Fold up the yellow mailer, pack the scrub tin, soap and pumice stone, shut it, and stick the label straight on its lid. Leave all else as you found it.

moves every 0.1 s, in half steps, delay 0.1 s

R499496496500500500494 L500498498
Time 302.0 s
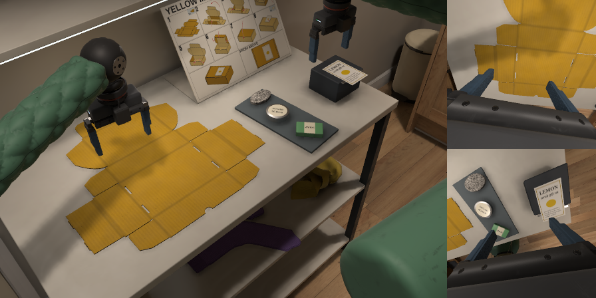C544 R567668514500600500583500555110e676631452 L436672433500600500583500555110e383634319

R482504475500486500500 L508514507506520499500
R456516440500466500487 L521542522514552497496
R436524412500450500500e472498514 L527562531520576498500e492556518
R430524405500446500493e468492515 L528564535524584497500e491560514
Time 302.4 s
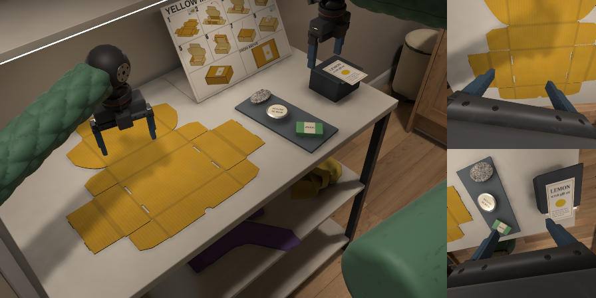C544 R561670506500600500574500567097e676631453 L439678436502600505594496534106e383638320

R432524404500444500500e463492518 L529556531524584497500e493562514
R430526405500442500493e458496521 L529552529524582497496e493564516
R430528405500442500500e452496525 L526550527524584497500e497564513
R431528407498442500492e448494525 L522544524523584495500e496564509
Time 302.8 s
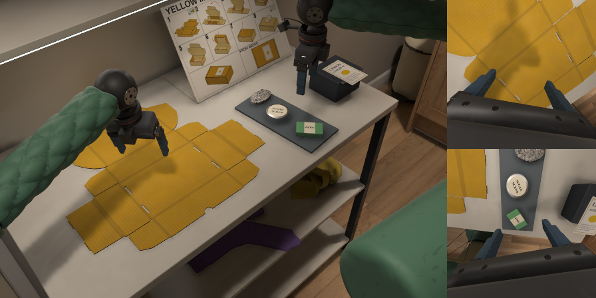C544 R547676487501600500542499591083e670630455 L445690443511598518597494475102e381649321

R430526405498438500500e442490525 L516544517522580497500
R430528403498436502492e436494526 L508546510520572498500
R430526405500436502500e432496527 L505552503514550497500
R430526405500434500491e422494529 L502556500508524498497
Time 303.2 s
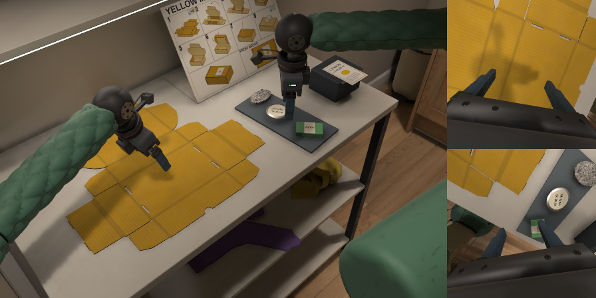C544 R533683468500600500499500600067e661628459 L447700447525594522569499428102e380661321

R431526407500434500500e418498530 L500552498502506500497
R430528405498430500490e412498529 L499544496500500500497
R431526407498434500500e407498526 L500532498
R431526407500446500489e399498524 L502524498
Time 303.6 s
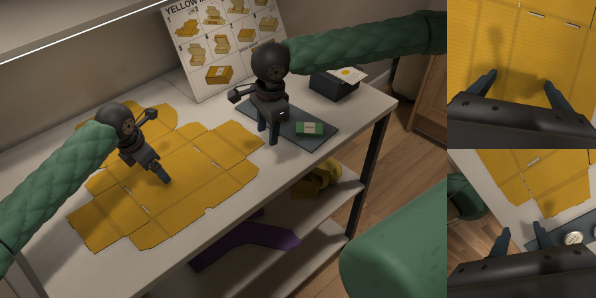C544 R519689449500600500452500588048e646626464 L448711447526594522565500424099e379667320

R431526407500466502500e398496520 L502522500
R428526405498484502484e393492515 L504528499
R429526407e388492510 L504530499
R429526409500500500479e385494506
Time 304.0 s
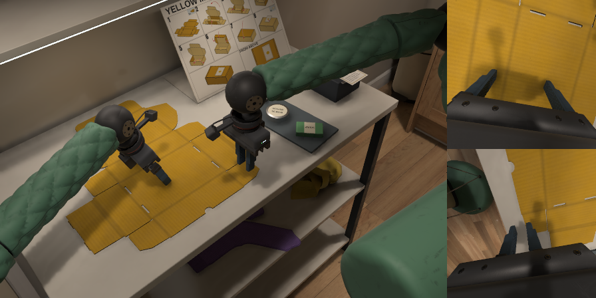C544 R504694430500600500434500575021e626623468 L447711447527594523565500424099e379668320

R437532417e395500504
R451542433e409510503
R470550457e438524507
R488554482e465530510
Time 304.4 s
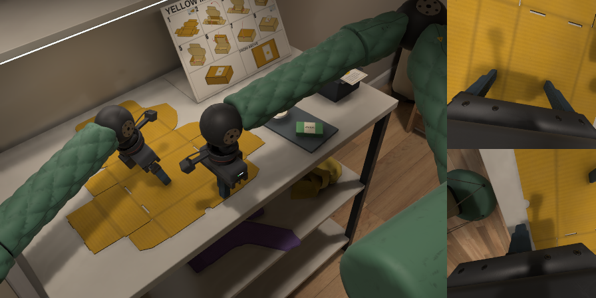C544 R492702415500600500435500576000e605622468 L447711447527594523565500424099e379668321

R498548500e486530509
R499536504e491526508
R495522507e493520506
R494512510e493514504
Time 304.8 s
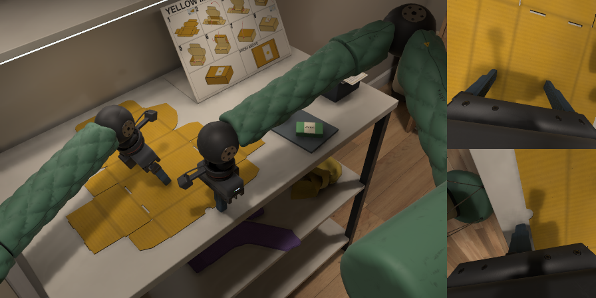C544 R491712414500600500435500576000e600627470 L447711447527594523565500424099e379668320

R494504510
R492502510
R493502508
R495502507
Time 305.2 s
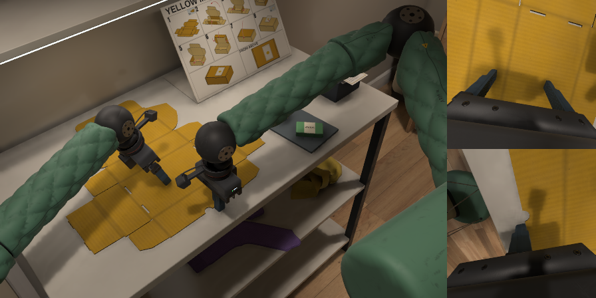C544 R490712416500600500435500576000e599628470 L447711447527594523565500424099e379668321

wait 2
R497500505
R495496507
R495492507
R495488507
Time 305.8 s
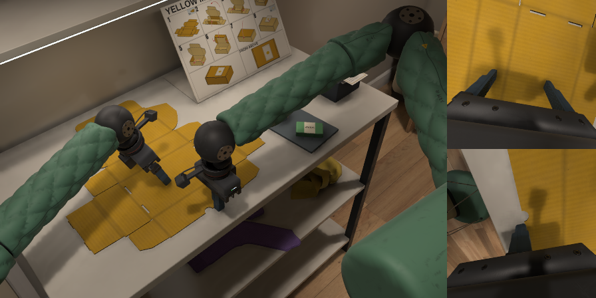C544 R489712416501600499434501575000e599628470 L447711447527594523565500424099e379668321

R495480507
R493474508
R492468510
R489464515
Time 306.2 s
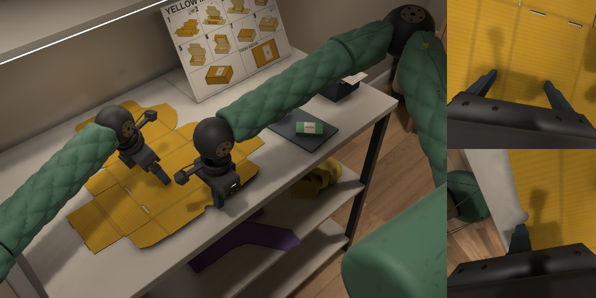C544 R489710416501600499435501576000e599627470 L447711447527594523565500424099e379668321

R482458520e501484496
R502500500500500500500e498506502 L502498500500500500500
hold
R507514492
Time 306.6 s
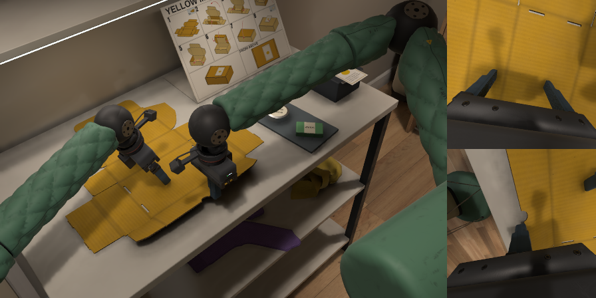C544 R488705418502600499435502576000e599625469 L447711447527594523565500424099e379668321

hold
hold
R511502494503498503500
R515508493503498503500 L502500500
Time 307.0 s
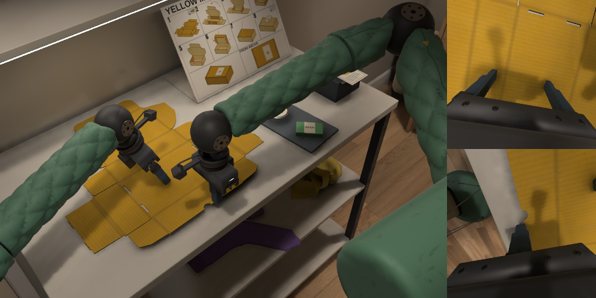C544 R489707417501600499435502576000e599626470 L447711447527594523565500424099e379668320

R513518495 L502504500
R504522501 L502510500
R498520502 L504518499
R497510505 L504526501
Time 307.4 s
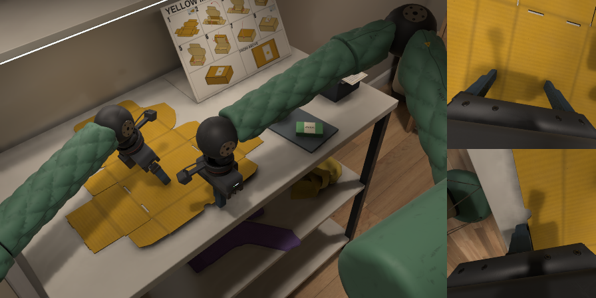C544 R490711416500600500434500575000e600628470 L447711447527594523565500424099e379668320

R495504505
R495500507
hold
hold
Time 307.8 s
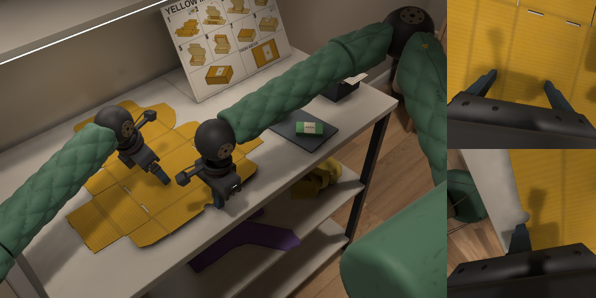C544 R489712417500600500434500575000e600629471 L447711447527594523565500424099e379669320

hold
R500494502
R501490504
R499484504
R497478507
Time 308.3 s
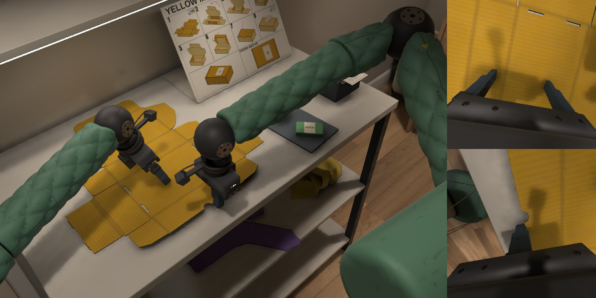C544 R489711417500600500434500575000e600629470 L447711447527594523565500424099e379669320

R496472509e501486496
R492466512
R487460517502500502500
R481454525
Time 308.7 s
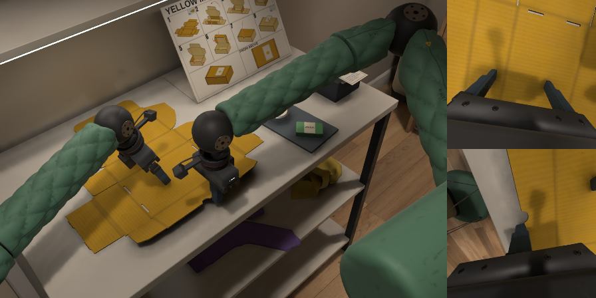C544 R488706419500600500434500575000e600625469 L447711447527594523565500424099e379669321

R471454535
R463460545
R456474552e477502499
R453490557e471508500
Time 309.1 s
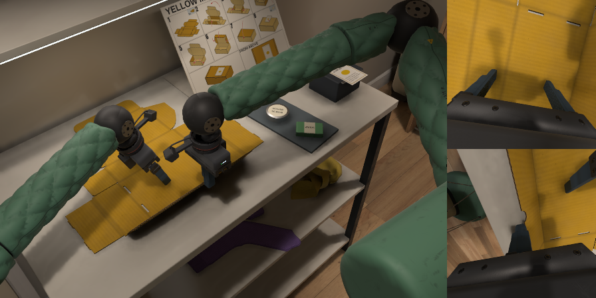C544 R483698424500600500434500575000e599624469 L447711447527594523565500424099e379669321

R455508555e470516502
R463516545e472520504
R472520533e477522505
R482520522e480520504
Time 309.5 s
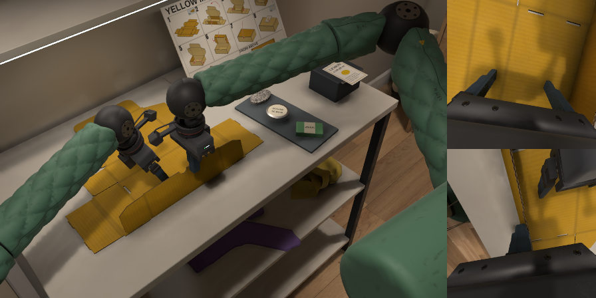C544 R474698434500600500434500575000e594625469 L447711447527594523565500424099e379669321

R492514512e486516503
R502508502e495510503
R523504491e511506504
R546504484500500500513e532504505
